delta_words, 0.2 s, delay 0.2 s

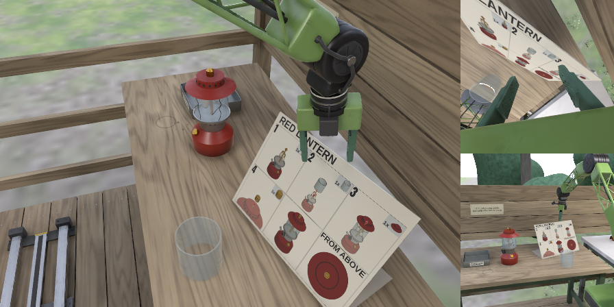R 199 485 539, 17 99 3, 97 -16 -17, 78. Camera 800, 0 66 75, 100 0 0

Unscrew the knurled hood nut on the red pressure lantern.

R right 2 up 1 away 2 tipaway 5 cw 34 tipleft 2 close 10
